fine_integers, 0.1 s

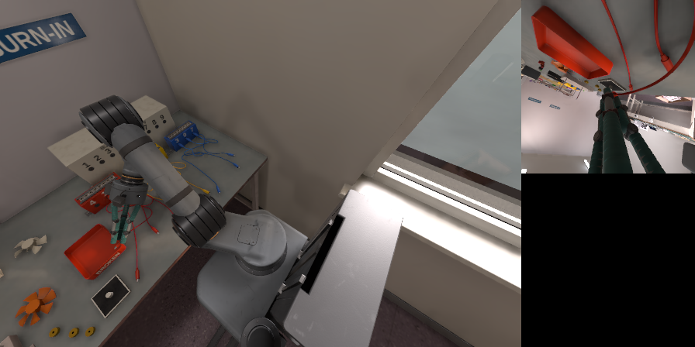R 480 244 88, -23 77 -60, -10 -63 -77, 14. Base. Camera -18 110 728, 33 -47 -82, -82 -58 0
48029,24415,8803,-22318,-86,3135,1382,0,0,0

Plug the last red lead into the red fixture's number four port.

51403,23981,9022,-21967,3271,2380,0,0,0,0
